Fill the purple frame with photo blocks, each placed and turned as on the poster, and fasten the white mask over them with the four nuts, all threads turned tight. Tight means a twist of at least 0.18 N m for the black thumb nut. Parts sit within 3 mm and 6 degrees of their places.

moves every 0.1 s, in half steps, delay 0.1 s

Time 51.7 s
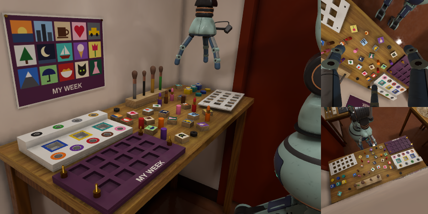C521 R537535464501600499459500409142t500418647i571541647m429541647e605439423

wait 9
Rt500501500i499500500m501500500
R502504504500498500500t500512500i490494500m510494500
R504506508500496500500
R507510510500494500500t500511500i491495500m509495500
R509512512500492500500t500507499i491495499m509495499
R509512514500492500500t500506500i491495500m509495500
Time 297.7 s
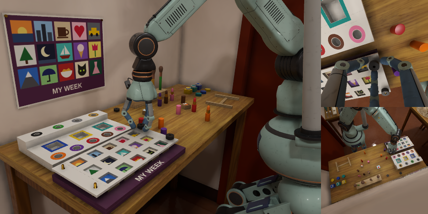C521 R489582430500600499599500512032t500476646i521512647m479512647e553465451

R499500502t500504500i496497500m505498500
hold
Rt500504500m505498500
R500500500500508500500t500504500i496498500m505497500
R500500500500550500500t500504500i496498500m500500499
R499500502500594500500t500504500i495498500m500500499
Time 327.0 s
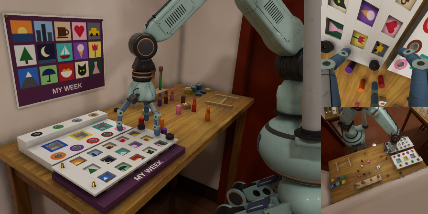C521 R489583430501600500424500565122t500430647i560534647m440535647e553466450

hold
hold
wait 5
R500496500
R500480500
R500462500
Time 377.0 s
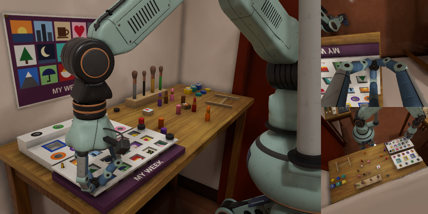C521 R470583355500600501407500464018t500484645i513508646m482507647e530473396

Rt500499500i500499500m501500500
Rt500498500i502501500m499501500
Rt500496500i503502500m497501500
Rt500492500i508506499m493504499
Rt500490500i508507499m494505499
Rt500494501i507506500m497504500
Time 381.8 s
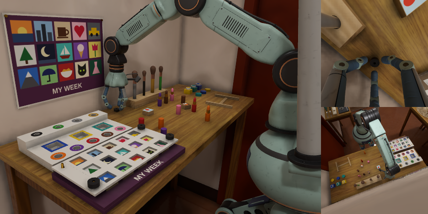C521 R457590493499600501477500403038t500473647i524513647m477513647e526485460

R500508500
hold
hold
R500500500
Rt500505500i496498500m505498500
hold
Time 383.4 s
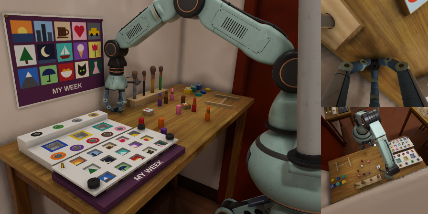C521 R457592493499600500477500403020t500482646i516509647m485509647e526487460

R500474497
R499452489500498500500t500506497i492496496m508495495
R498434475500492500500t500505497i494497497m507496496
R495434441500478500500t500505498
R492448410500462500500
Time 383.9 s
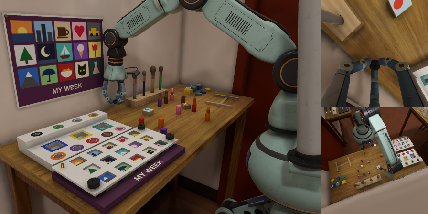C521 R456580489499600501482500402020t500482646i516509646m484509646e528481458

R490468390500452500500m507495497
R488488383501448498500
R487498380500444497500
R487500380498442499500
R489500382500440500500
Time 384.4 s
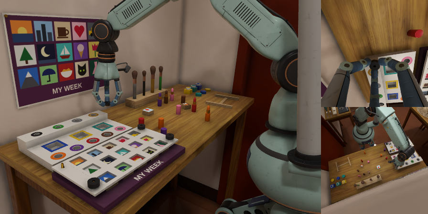C521 R454574458499600501530501405020t500482647i516509646m484509647e530471444

R489500382500438500500
R489500382498436499500
R489500382498436499500
R489500382499438502500
R489500382499438502500
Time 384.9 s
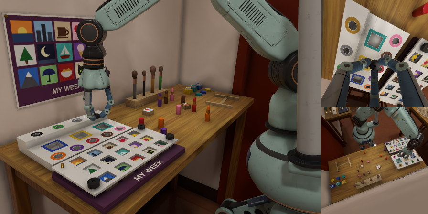C521 R452574425499600500579501439020t500482647i516509646m484509647e528470431

R489500382498438499500t500506497i493497497
R488500383498442499500t500507497i492497497m509495496
R489500382500444500500t500506497i493497497m508495496
R491500383499446502500t500505498i494497498m507495497
R491502389499452502500
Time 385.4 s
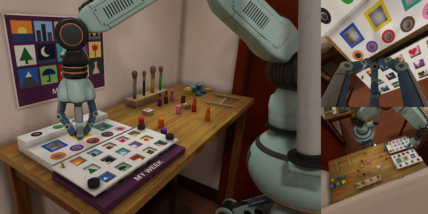C521 R449574392500600500600500491020t500482646i516510646m484509647e525474416

R489504400500460500500i493497497m508495496
R493508424498472499500
R496512452497484500500
R498508475499492502500t500506498i493496497
hold
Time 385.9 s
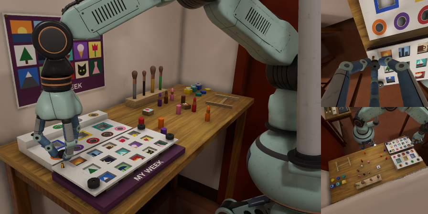C521 R448576371500600499598500520020t500482646i516510646m484509647e522481404

hold
R500500503
Rt500505498i494497498m507495497
hold
R499500502i494497497
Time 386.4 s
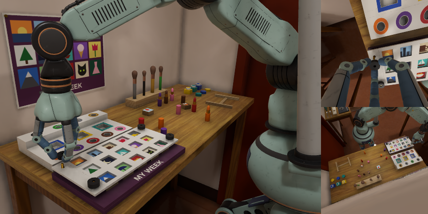C521 R448576371500600499598501520020t500482647i516510647m484509647e522481403

R496504502
R496508502
R496510502
R497510500500502500500
R500510500
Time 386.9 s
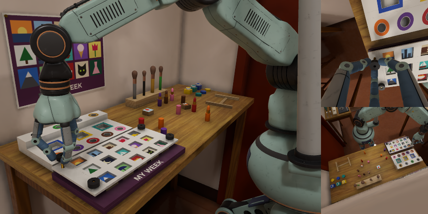C521 R447578371500600499598500520020t500482647i516510646m484509647e521482403

R500512500
R500512500
R500512500
R500512500t500506497m508495496
R500510500
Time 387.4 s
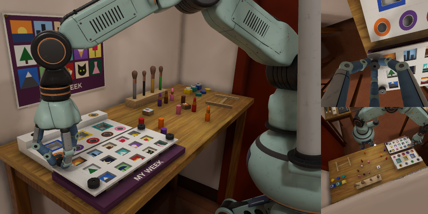C521 R447581371500600499598500519020t500482647i516509646m484509647e520484403

hold
Ri493497497m508496496
Rt500507497i492496497m509495496
Rt500508497i491496496m510495495
R500502500500508500500t500509496i490495495m511494494
R500502500500550500500t500510496i489494495m512493494
R500502500498594499500
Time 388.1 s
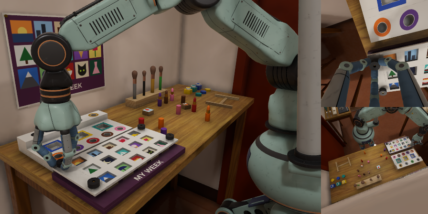C521 R447582371500600499599501517020t500482646i516509646m485509646e520484403

R500502500498614499500i488495495m512492494
R500502500498616499500
R501502498500618500500
R501502498500620500500
R501502498498618499500
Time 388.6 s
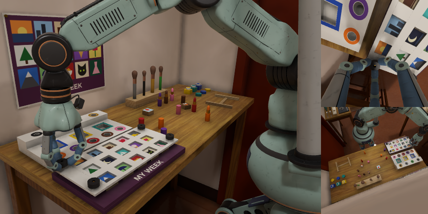C521 R447582371499600500566500425019t500483646i516508646m485509646e520484403

R500502500498618499500
R500502500498618499500i488497495
R498502499500618500500
R498502499500618500500
R498502499497618500500
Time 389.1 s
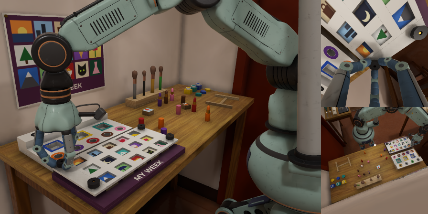C521 R447582371499600501461501408019t500483646i516509646m485509646e520484402

R498502499497618500500
R498502499498618499500
R498502499500618500500
R498502499500620500500
R500502500498620499500i487496495m511491494
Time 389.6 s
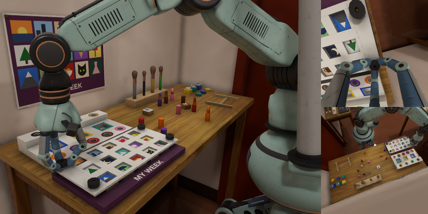C521 R447582371500600501400500494019t500483646i516509646m485509646e520485402

R499502502497618500500
R499502502500618500500
R499502502500618500500
R500502500500618500500
R500502500498618499500
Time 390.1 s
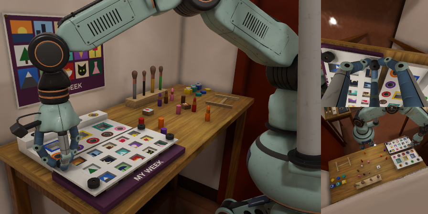C521 R447582371501600500452500588019t500483646i515509646m484509646e519485402

R500502500498618499500
R502502501500618500500
R502502501500618500500
R500502500500608500500
R500502500500568500500
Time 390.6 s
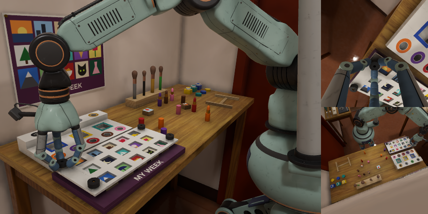C521 R447582371501600499559500581019t500482646i515509646m484509646e520485403

hold
R500502500500504500500
hold
hold
R501500498500498500500t500507497i491497496m509494496
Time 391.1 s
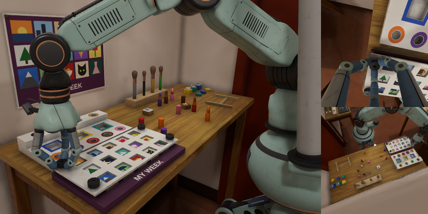C521 R447582371501600499581500559019t500482646i515509646m484509646e520485403

R501500498500488500500t500503499i497499499m503498499
R500500500500448500500t500499500i501501500m499501500
R500500500500404500500t500497500i503501500m497502500
R500500500500386500500t500495500i505502500m496503500
R500500500500382500500t500495500i505502500m496503500
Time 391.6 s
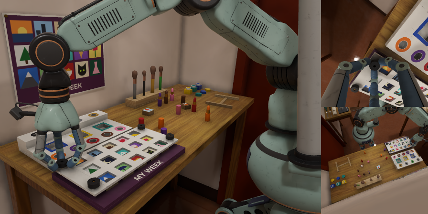C521 R447582371501600499542500591024t500480647i517510647m482509647e520485403

R500500500502382501500i503502500
R500500500502382501500m499501500
R500500500500382500500
R500500500500382500500
R500500500500382500500
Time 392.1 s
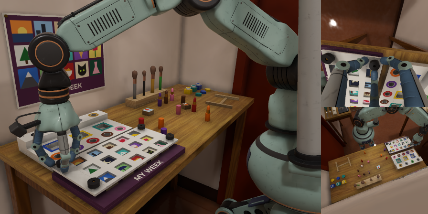C521 R447582371501600500437500578032t500475647i521512647m479512647e519485402

R500500500502382501500
R500500500502384501500
R500500500502382501500
R500500500500382500500
R500500500501382498500
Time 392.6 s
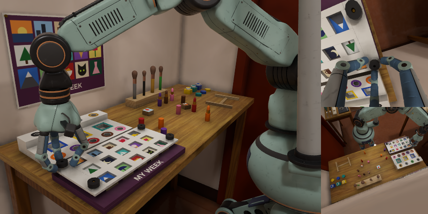C521 R447582371500600501403500477032t500475647i521512647m479512647e520485402

R500500500502382501500
R500500500502382501500
R500498500502382501500
R500500500502382501500
R500500500503382500500
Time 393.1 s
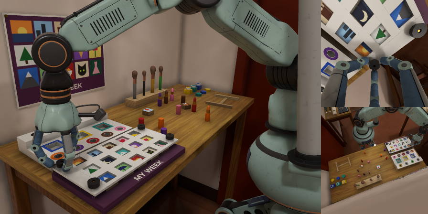C521 R447582371499600500479500402032t500475647i521512647m479512647e520484403

R500500500501382498500
R500500500500382500500
R500500500502384501500
R500500500502382501500
R500500500500382500500
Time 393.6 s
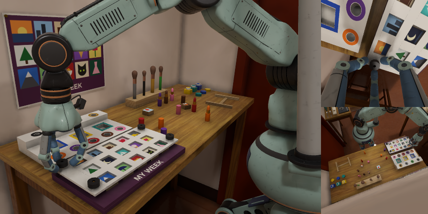C521 R447582371499600499571500430032t500475647i521512647m479512647e520484403

R500500500500382500500
R500500500502390501500
R500500500502432501500
R500500500500476500500
hold
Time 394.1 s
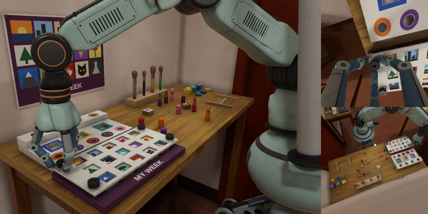C521 R447582371500600499598500520032t500475647i521512647m479512647e520484403

hold
R500500503t500506500i496497500m505497500
R500500503503500500500
R499500502t500506500i496497500m505497500
R498500499500508500500t500506500i495497500
R499500502500550500500t500501499i495498500m501500499
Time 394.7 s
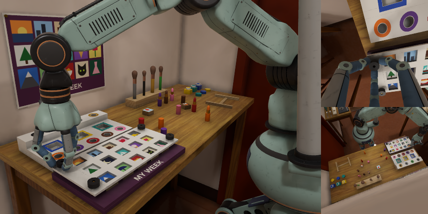C521 R447582372500600500598500521024t500480647i517510647m482510647e520484403

R499502502500594500500t500500499i495498500
R500502500500614500500t500505498i496498498m507495497
R500500500498618499500t500509497i491496495m511492495
R498500499498618499500t500512496i487494493m515490493
R500500500500474500500i487495493
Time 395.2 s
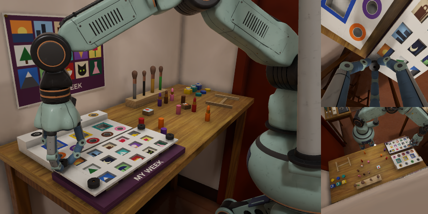C521 R447582372500600500582500442020t500483646i516507647m483511647e520484403

Rt500509496
hold
hold
hold
R500500500500548500500t500506497i492497496m511493495
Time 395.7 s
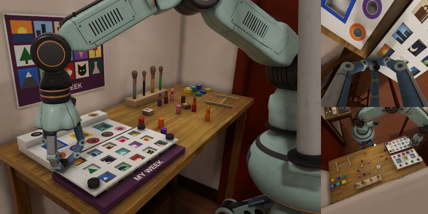C521 R447582372500600500588500452018t500484647i515507646m483511647e520484403

R500500500500596500500
R500500500500612500500t500507497i491497496
R498500499498612499500i489496495m512491494
R498500499498612499500t500509496i487496494m513490493
R497500500500612500500i486496494
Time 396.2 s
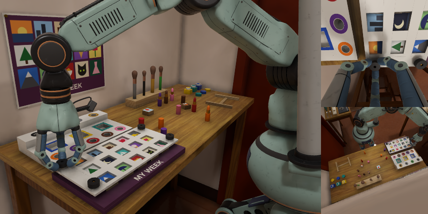C521 R447582372500600500528500404019t500484646i516507646m485512647e520484403

R497500500500612500500
R497500500498612499500i486497494
R497500500497614500500
R496500502499614502500
R496500502500614500500
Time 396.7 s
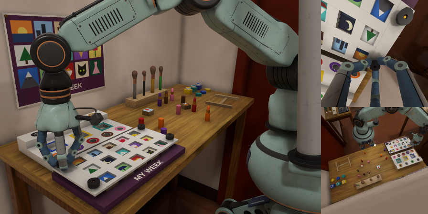C521 R447582372500600500430500429019t500484646i517506647m485512647e520484403

R497500503498612499500t500510495i486499494m511489493
R497500503500614500500
R496500505500614500500
R497500503499612502500i485498493
R499498504499614502500
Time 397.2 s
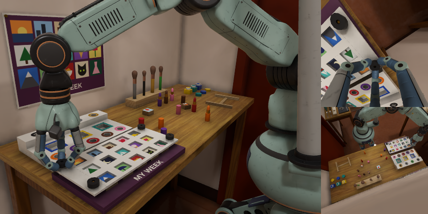C521 R447582371500600500404500528019t500484646i516507646m485511647e520485403

R499498504498614499500
R499500504498612499500
R502500504500614500500
R502498504500612500500t501511495i486499494m513491493
R502498504498612499500
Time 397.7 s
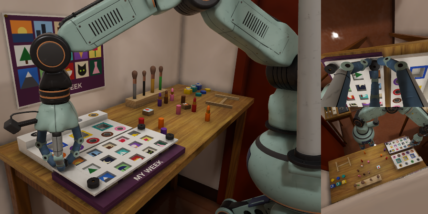C521 R447582371500600500479500598019t500484646i516507646m485510647e520484403

R502498504498614499500
R503498503500614500500
R503498503500606500500
R503498503500566500500
hold
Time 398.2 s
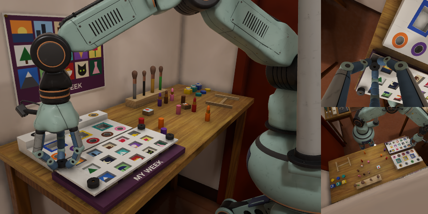C521 R446582372499600500574501567019t500484646i516507646m485511647e520484403

R504498501501504498500
hold
hold
R502500501500500500500
hold
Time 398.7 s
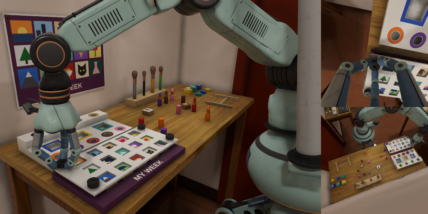C521 R446582372500600500581500558019t500483646i516507646m484511647e520484403

hold
hold
R500500500500500500500t501511495i487499495
hold
hold
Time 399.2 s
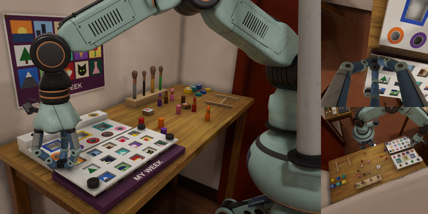C521 R446582372499600500582500558019t500484646i515508646m484511647e520485403

hold
Rt501510495i488497495m513491493
R504498501500498500500t500505498i494499498m507496497
R504496501500486500500t500499500i501500500m499500500
R504496501501446498500t500498500i502502500m498501500
R504498501501404498500t500496500i504503500m496503500
R503500500502386501500t500495499i505504500m495503500
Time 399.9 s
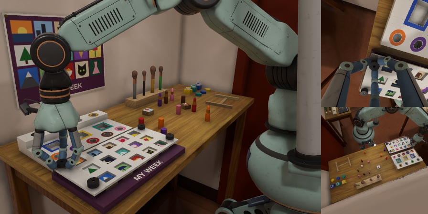C521 R446582372500600500570500572022t500481647i517508647m483511647e520484403

R500500500502380501500t500495499i504503500m497501500
R500498500500382500500i502502500
R500500500500384500500t500499500
R500500500500382500500
R500500500502380501500
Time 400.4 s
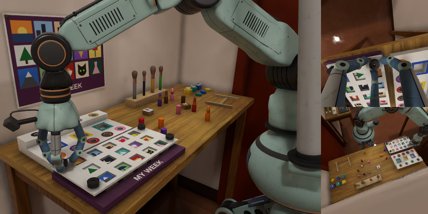C521 R447582372500600500467500595033t500475646i521512647m479513647e520484403

R500500500502382501500
R500500500501384498500
R500500500501382498500
R499500502502382501500
R500500500502380501500
